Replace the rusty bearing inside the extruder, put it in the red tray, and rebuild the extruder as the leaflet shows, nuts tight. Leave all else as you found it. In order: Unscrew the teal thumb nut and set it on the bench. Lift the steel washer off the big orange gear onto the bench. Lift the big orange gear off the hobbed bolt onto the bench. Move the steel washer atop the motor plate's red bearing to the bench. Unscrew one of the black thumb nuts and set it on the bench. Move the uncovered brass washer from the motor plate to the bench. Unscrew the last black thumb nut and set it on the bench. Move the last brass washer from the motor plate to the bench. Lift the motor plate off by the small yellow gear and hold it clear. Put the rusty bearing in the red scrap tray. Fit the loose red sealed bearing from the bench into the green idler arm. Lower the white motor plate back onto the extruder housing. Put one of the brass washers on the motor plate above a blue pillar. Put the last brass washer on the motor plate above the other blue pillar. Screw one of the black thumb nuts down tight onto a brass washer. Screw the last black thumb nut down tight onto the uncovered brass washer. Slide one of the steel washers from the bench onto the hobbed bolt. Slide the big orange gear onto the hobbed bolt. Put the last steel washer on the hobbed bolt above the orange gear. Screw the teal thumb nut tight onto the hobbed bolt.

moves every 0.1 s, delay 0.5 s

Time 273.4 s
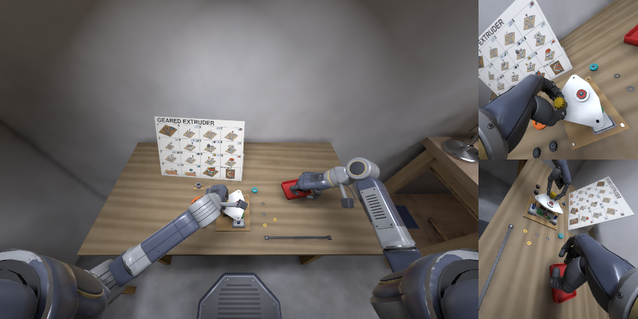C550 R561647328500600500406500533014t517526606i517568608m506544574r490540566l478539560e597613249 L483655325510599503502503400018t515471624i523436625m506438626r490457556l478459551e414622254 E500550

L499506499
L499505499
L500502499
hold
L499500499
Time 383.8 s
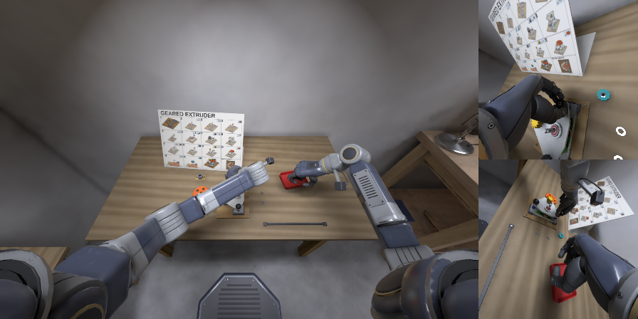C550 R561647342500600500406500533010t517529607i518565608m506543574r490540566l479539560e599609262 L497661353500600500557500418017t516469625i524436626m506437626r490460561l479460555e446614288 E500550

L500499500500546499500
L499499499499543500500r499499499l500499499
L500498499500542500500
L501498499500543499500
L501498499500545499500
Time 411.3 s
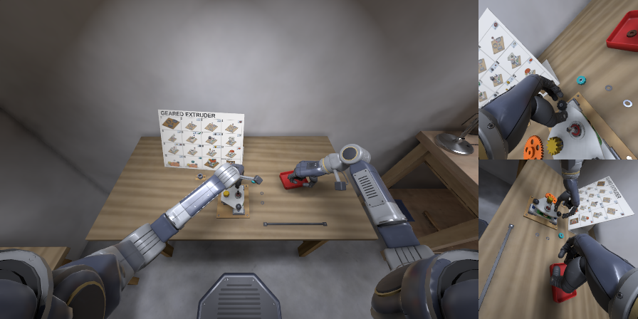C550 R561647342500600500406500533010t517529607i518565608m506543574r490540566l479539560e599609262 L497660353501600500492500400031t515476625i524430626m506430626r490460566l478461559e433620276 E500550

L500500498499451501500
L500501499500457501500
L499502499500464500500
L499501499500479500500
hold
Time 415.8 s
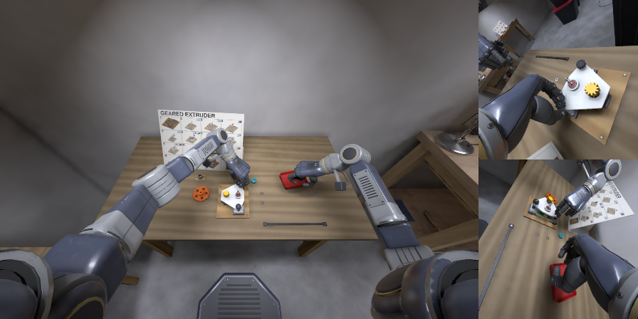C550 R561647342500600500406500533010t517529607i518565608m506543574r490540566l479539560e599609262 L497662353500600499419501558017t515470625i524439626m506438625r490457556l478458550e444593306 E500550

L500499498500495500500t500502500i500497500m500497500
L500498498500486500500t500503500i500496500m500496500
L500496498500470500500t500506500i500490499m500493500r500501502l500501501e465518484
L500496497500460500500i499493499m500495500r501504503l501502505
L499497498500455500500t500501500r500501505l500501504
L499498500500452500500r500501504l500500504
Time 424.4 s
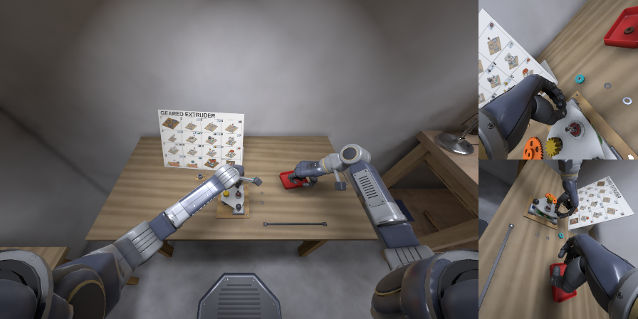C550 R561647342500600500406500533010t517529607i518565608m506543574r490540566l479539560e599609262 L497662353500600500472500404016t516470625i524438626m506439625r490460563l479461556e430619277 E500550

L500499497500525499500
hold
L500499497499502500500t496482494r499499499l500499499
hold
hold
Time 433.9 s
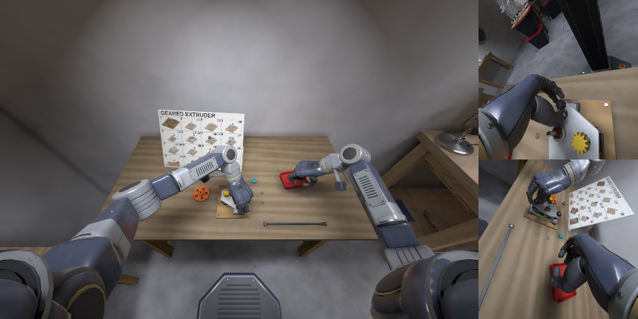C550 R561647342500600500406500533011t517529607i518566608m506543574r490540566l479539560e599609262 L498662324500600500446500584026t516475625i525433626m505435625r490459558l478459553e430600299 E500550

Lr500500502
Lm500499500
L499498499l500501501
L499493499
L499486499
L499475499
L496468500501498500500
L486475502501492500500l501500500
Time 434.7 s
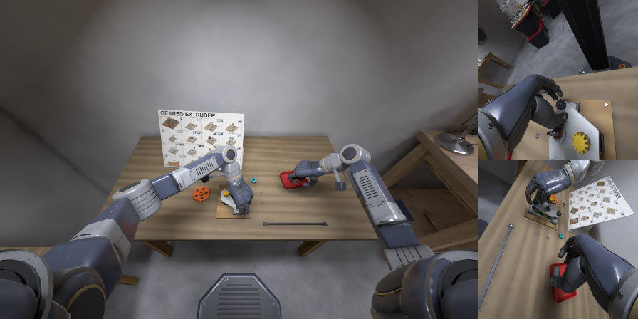C550 R561647342500600500406500533011t517529607i518566608m506543574r490540566l479539560e599609262 L498662324500600500446500584035t515478624i524428625m506429625r490460566l478460559e430600299 E500550

R498500499 L473486505500484500500e472500489
R492503498500501500500 L461494508499477500500e464505479
R484507497500503500500 L452498510499472500500e462510470
R474514496500506500500 L450500511500470500500e465512466
R466519494500508500500 L450499511500470500500e470510465
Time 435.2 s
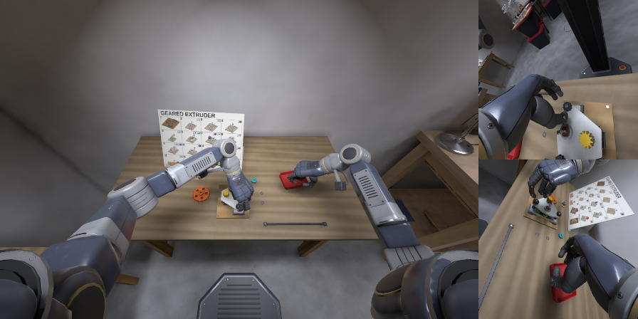C550 R561647342500600500406500533011t517529607i518566608m506543574r490540566l479539560e599609262 L497652325500600500445500583035t515478624i524428625m506428625r490460566l478461559e427598300 E500550

R462522493501508500500 L450499512500471500500e475509466
R460524493501509500500 L450498512500471500500e479507467
R459525494500509500500 L451498511500470500500e483506468
R460524494500509500500 L452498511500470501500
R466521494501508500500 L454499511500472501500
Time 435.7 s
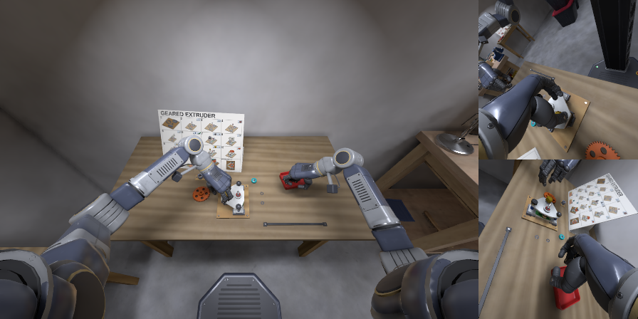C550 R555651341500600499407500538011t517528607i518566608m506543574r490540566l479539560e596612260 L476648330500600500414500551035t515478624i524428625m506428625r490460566l479461559e409602286 E500550

R474518495501506500500 L458498510501474500500
R486516497 L468498507500481500500
R496514499500501500500 L480498504500488501500
R500508499 L491499502500494501500
R501502499
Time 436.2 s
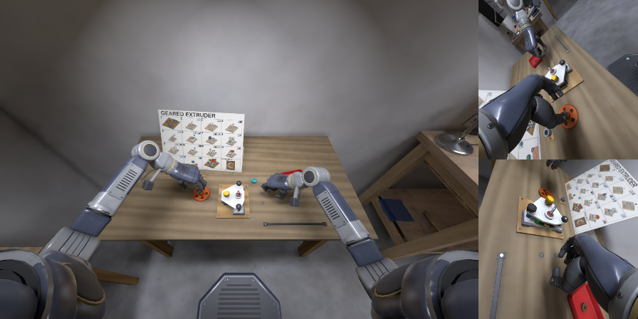C550 R533665338500600499415500553011t517528607i518566608m506543574r490540566l479539560e584621255 L449648337500600500400500496035t515478624i524428625m506428625r490460566l479461559e398606268 E500550

hold
hold
hold
hold
hold
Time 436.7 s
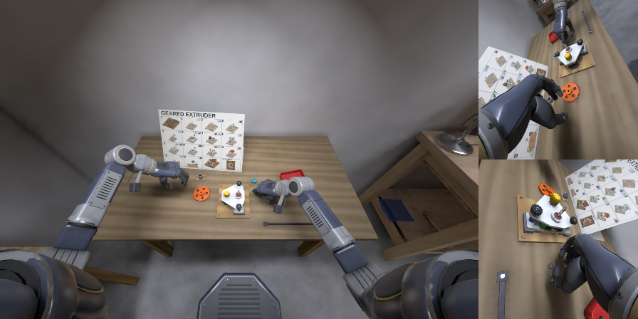C550 R526673337500600500418500558011t517528607i518566608m506543574r490540566l479539560e579624254 L433647340500600500406500465035t515478624i524428625m506428625r490460566l479461559e397608260 E500550

L502500499
hold
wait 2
R500505499
R501511498
R501514497 L500499499
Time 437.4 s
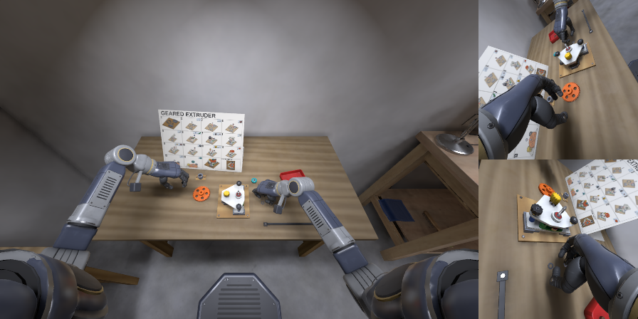C550 R526673337500600500418500558011t517528607i518566608m506543574r490540566l479539560e579624253 L434647341500600500406500465035t515478624i524428625m506428625r490460566l479461559e397608260 E500550

R501514498
R500510499
R500506499
hold
R501501499
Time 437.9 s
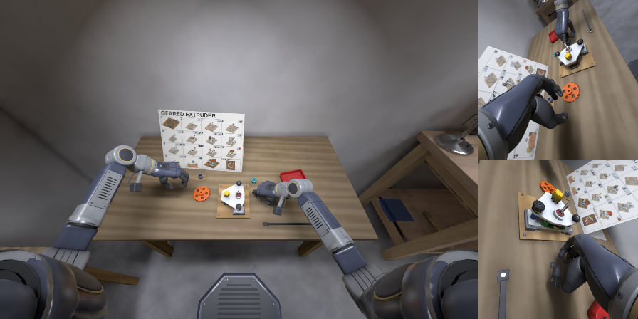C550 R526676337500600500418500558011t517528607i518566608m506543574r490540566l479539560e578624253 L434647340500600500406500465035t515478624i524428625m506428625r490460566l479461559e397608260 E500550

hold
hold
R501500498t500504500i500496500
Rt500505500i500495500
R501500499i500495500
Ri500495500
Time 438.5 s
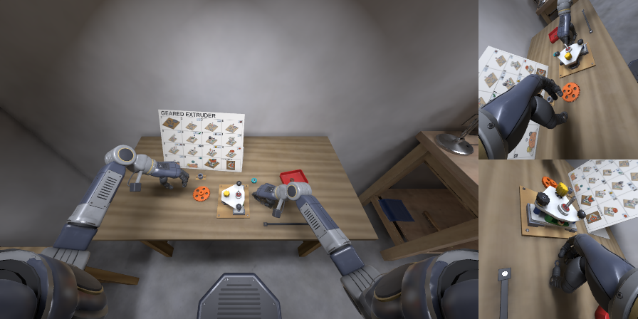C550 R526680337500600500418500558011t517528607i518566608m506543574r490540566l479539560e577625252 L434647341500600500406500465035t515478624i524428625m506428625r490460566l479461559e397608260 E500550

Ri500495500
Rt500502499i500495500
Rt500499499i500499499
Rt501502498i501498498m500500497r500500498l501500497
Rr500500497
R501499499t501504498i501496499m500500497
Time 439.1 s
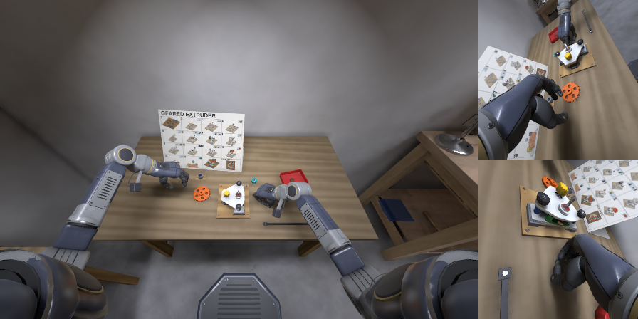C550 R526680337500600500418500558003t517533607i518560608m506543574r490540566l479539560e577625252 L434647341500600500406500465035t515478624i524428625m506428625r490460566l479461559e397608260 E500550

R501496498i500496499m500500497r500500497l501500497
R500494498m500500497r500500497
R500493499m500500497l500500498
R500493500m500500497r500501497l500501498
R501495499
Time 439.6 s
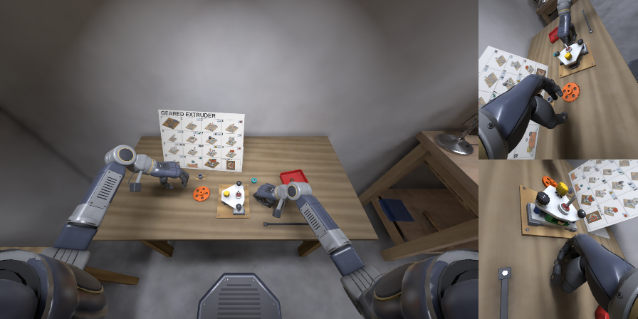C550 R526680337500600500418500558003t518533606i519559607m506543571r490540563l479539557e577625252 L434647341500600500406500465035t515478624i524428625m506428625r490460566l479461559e397608260 E500550

hold
Rt500503499m500501498r500501499l500501499
hold
R500498499
R500492499e505498503
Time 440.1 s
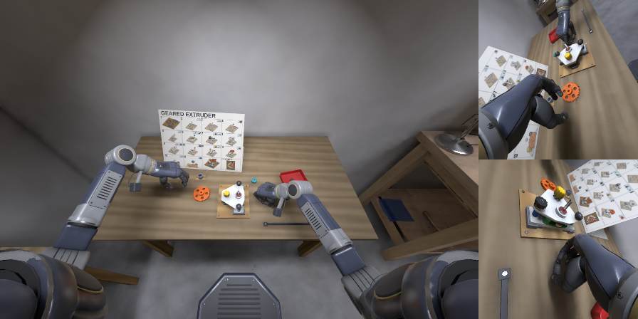C550 R526677337500600500418500558003t518533606i518559608m506543566r490540559l479540554e577625252 L434647341500600500406500465035t515478624i524428625m506428625r490460566l479461559e397608260 E500550

R499484500e507497504
R494474500e506496508
R486466500e506495514
R477463501t500502499m500500501r500501500
R470465502t499502499i500497498m500500502r500500501l500500501
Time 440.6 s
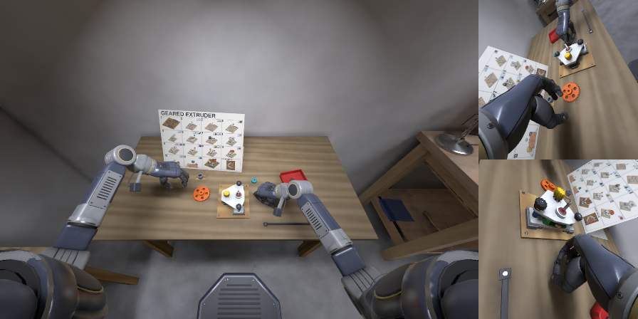C550 R526676336500600500418500558004t518533607i518559608m506544564r490541558l478541553e577625252 L434647341500600500406500465035t515478624i524428625m506428625r490460566l479461559e397608260 E500550

R464471503500499500500m500500503
R461478503r500500502
R463487502l501499501
R469497502
R481504501
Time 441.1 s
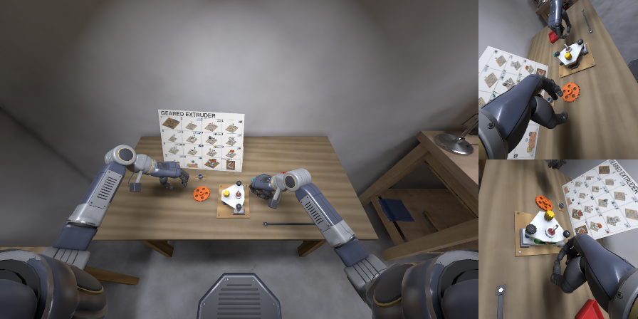C550 R518660337500600500418500558004t518533607i518559608m506544565r490542558l478541553e580622258 L434647341500600500406500465035t515478624i524428625m506428625r490460566l479461559e397608260 E500550

R492507500
R498506499
hold
hold
hold
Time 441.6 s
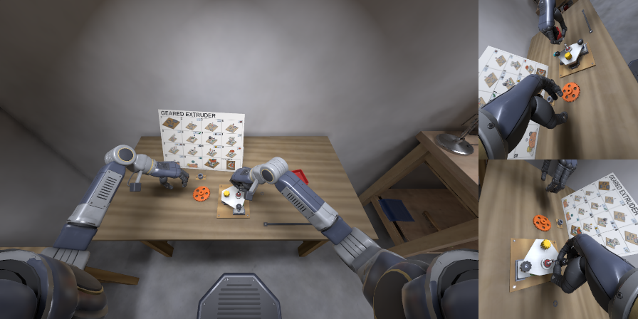C550 R499653339500600500418501557004t517533607i518559608m506544567r490542560l479540554e577618273 L434647340500600500406500465035t515478624i524428625m506428625r490460566l479461559e397608260 E500550

hold
hold
R502499499
hold
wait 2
R500502498
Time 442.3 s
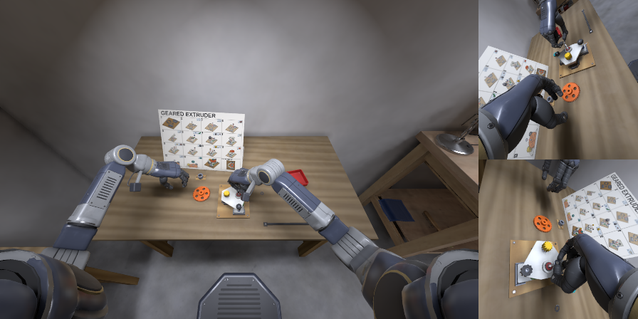C550 R498655339500600500418500557004t517533607i518559608m506544567r490542560l479540554e575618274 L434647340500600500406500465035t515478624i524428625m506428625r490460566l479461559e397608260 E500550

R500504498
R500505499
R500504499
R500504498
R501503499e502499501
R501502499e503498502
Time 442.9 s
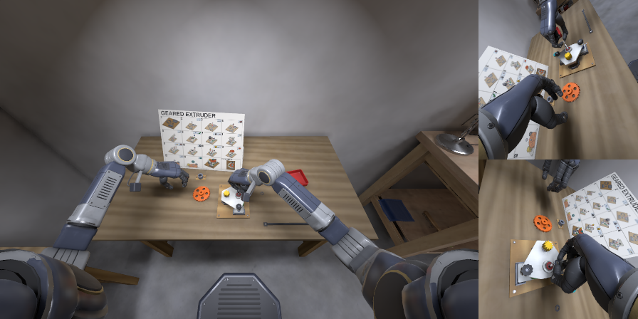C550 R498655339500600500418500557004t517533607i518559608m506544567r490542560l479540554e575619273 L434647340500600500406500465035t515478624i524428625m506428625r490460566l479461559e397608260 E500550

hold
hold
R501499499
R501500499
R501504499
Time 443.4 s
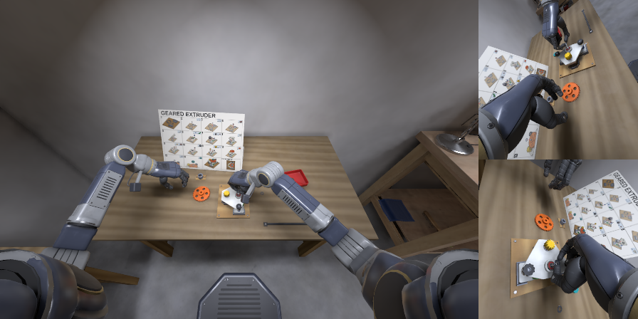C550 R498657339500600500418500557004t517533607i518559608m506544567r490542560l479540554e575619273 L434647340500600500406500465035t515478624i524428625m506428625r490460566l479461559e397608260 E500550

R501508499
R500510499
R500511499
R501509499
R501506499
hold
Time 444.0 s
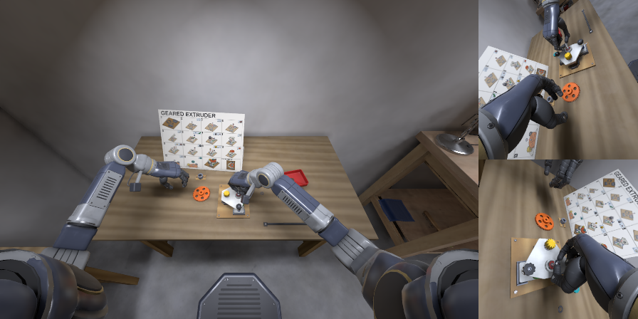C550 R498659339500600500418500557004t517533607i518559608m506544567r490542560l479540554e576619273 L434647340500600500406500465035t515478624i524428625m506428625r490460566l479461559e397608260 E500550

hold
hold
Rt500501499i500499499 Lt500502500i499498500m500498500
Rt500499500i500499500
Rt500498500i500502500
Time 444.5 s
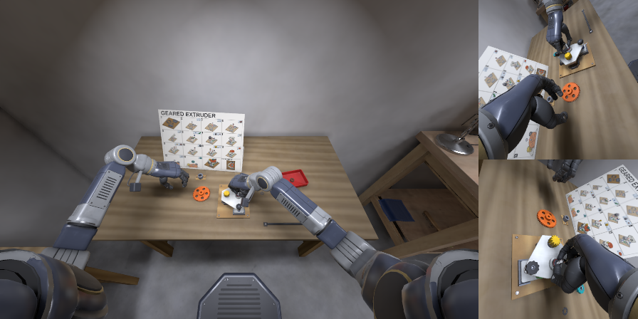C550 R498664339500600500418500557004t517533607i518559608m506544567r490542560l479540554e575620271 L434647340500600500406500465035t515478624i524428625m506428625r490460566l479461559e397608260 E500550

Rt500497501i500503500
Rt500496500i499506500m500500502r500500501l500500501
Rt500498500m500499504r500500502l500499502
Rm500499504l500499503
Rm500500503r500500502
Rm500500502r500500502l500500502
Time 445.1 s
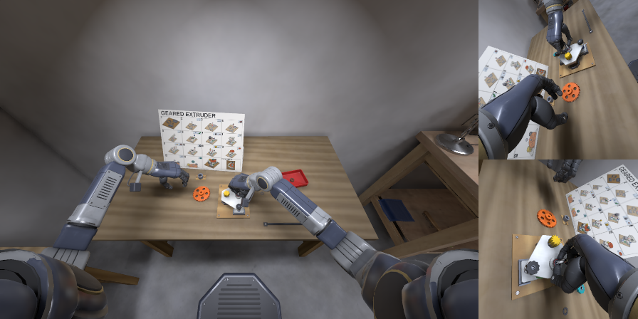C550 R498664339500600500418500557005t517532607i518560608m506544567r490542560l479540554e575620271 L434647340500600500406500465039t515480624i523426625m506426625r490460566l479461559e397608260 E500550

Rm500500502l500500502
Rm500500502r500500502
R501499499
R501495499r500499501
R501490499
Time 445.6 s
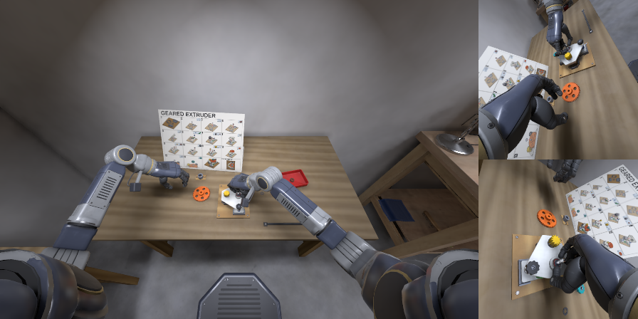C550 R498664339500600500418500557010t517529607i517565608m506543572r490541563l479539558e575620271 L434647340500600500406500465039t515480624i523426625m506426625r490460566l479461559e397608260 E500550

R501482499r500499501
R500473499
R506474499500499500500
R515484499500497500500
R528493501500496500500
R541497501500495500500e518498487
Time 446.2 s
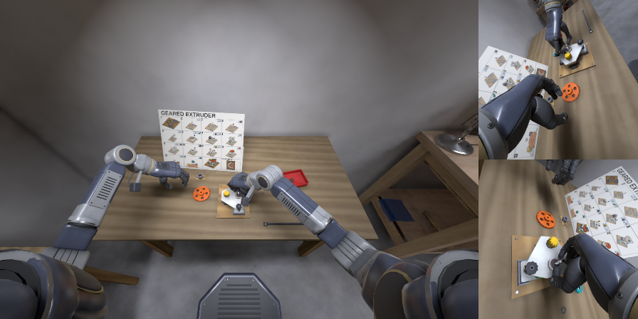C550 R498661339500600500418500557010t517529607i517565608m506543574r490541565l478539559e575620271 L434647340500600500406500465039t515480624i523426625m506426625r490460566l479461559e397608260 E500550

R549498501500495501500e520497485
R551498501500494500500
R551497501500494500500 L504502500500498500500e499499500
R551496502500494500500 L509507502500495500500
R551495502500494500500 L516514505500492500500
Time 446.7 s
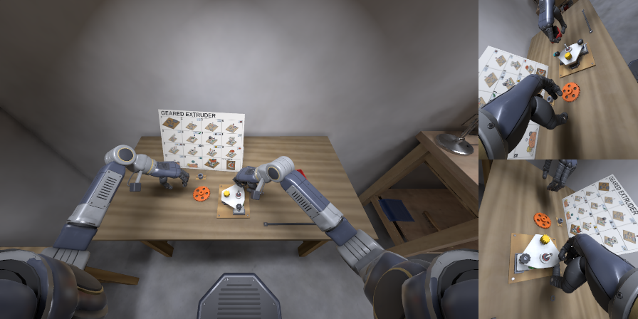C550 R507652339500600500415500553010t517529607i517565608m506543574r490540566l478539559e579618272 L434647340500600500406500465039t515480624i523426625m506426625r490460566l479461559e397608260 E500550

R551494501499494499500 L526521508500487500500
R550493501499494499500 L531526509500484500500
R547494501500494500500e518487501 L532527510501483500500
R539495501500495500500 L527522508501486500500
R527496501500497500500 L518515505501490500500
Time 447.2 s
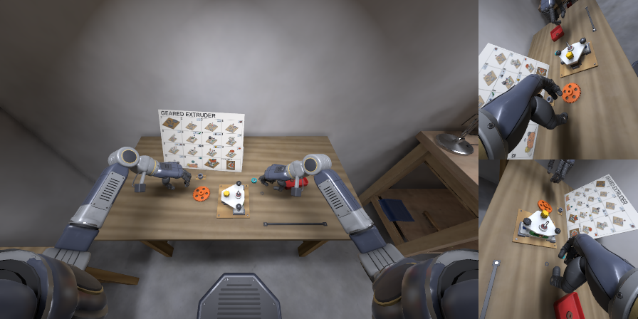C550 R534650341499600501410499543010t517529607i517565608m506543574r490540566l478539559e589616263 L436649342500600500408500460039t515480624i523426625m506426625r490460566l479461559e397608260 E500550

R515497500 L510508503501494500500
L503503500
hold
hold
hold
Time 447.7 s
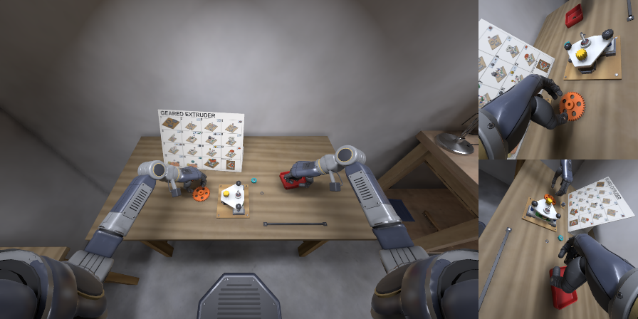C550 R559647342499600500406499534010t517529607i517565608m506543574r490540566l478539559e597611262 L451662347500600500422500437039t515480624i523426625m506426625r490460566l479461559e406616259 E500550

hold
hold
R499500499
hold
R499500499500499500500
hold
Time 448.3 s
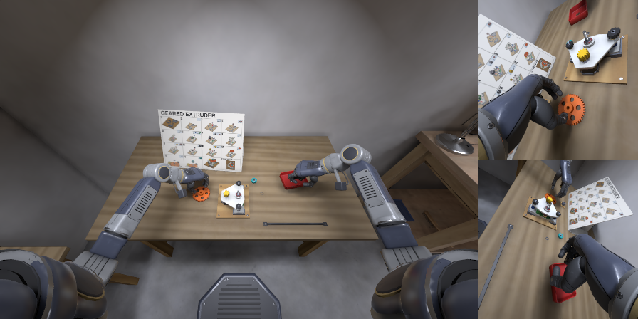C550 R561647342500600500406499533010t517529607i517565608m506543574r490540566l478539559e598610262 L453664347500600500425500434039t515480624i523426625m506426625r490460566l479461559e408617259 E500550

R500499499
L500501499
L499506499
L499512499
L499516499
L500516499
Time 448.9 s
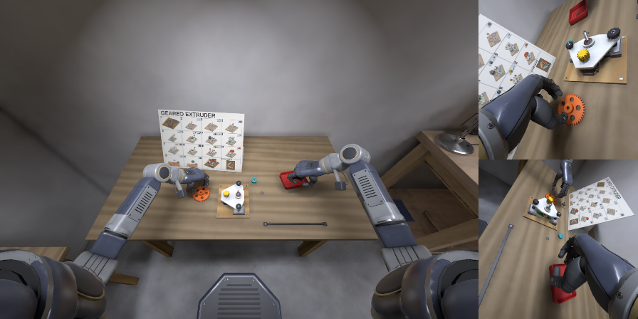C550 R561647342500600500405499533010t517529607i517565608m506543574r490540566l478539559e598610262 L453664347500600500425500434039t515480624i523426625m506426625r490460566l479461559e408617258 E500550

L500513499e500499502
L500509499
hold
hold
hold
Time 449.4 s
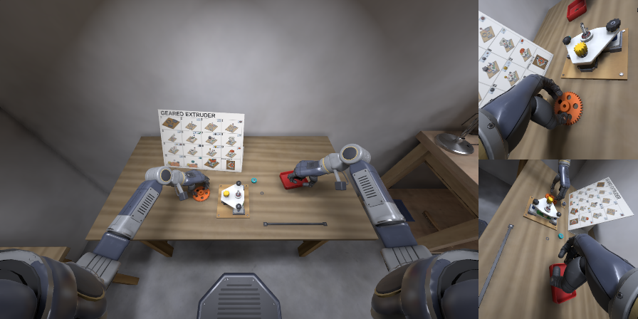C550 R561647342500600500405500533010t517529607i517565608m506543574r490540566l478539559e598610262 L453670347500600500425500434039t515480624i523426625m506426625r490460566l479461559e410618258 E500550

Lt500495500i500505500m500504500
hold
Li500505500m500504500
Lt500496500i500505500m500504500
Li500505500m500504500
Lt500497500i500505500m500504500
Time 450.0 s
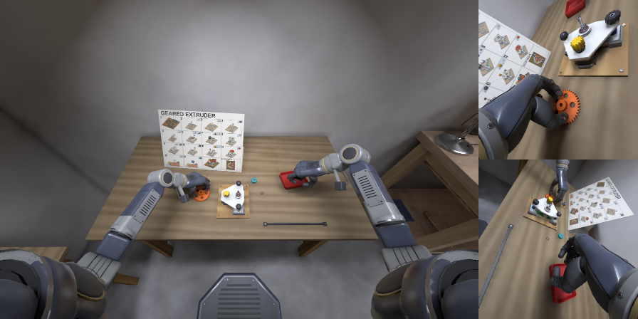C550 R561647342500600500405499533010t517529607i517565608m506543574r490540566l478539559e598610262 L453673347500600500425500434039t515480624i523426625m506426625r490460566l479461559e410619258 E500550

Lt500497500i500505500m500504500
Lt500501500i500501500m500504500
Lm500504500
Lm500505500
Lt500496499i500503499m500500499
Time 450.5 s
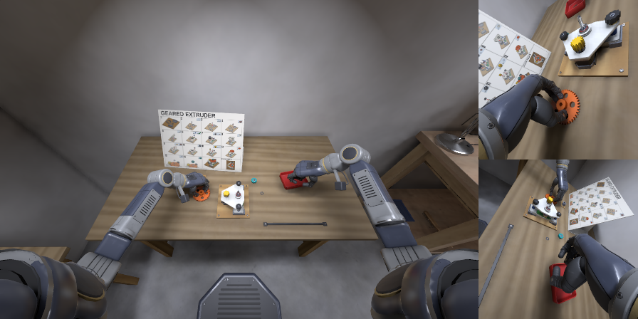C550 R561647342500600500405499533010t517529607i517565608m506543574r490540566l478539559e598610262 L453673347500600500425500434024t515473624i523435625m506433625r490460566l479461559e410619258 E500550

Lt501490498i500505499m500501499r500500498l500500498
L500498499t500492499i500503499m500500499r500500497
L500495499i499503499m500502499l500500497
L499489499t501493499i499505499m500503499r500500497
L499483499r500500497l501499498
L505476497t501492498i499506499m500504499r500500497l501499498
L514470496r500500497l500499498
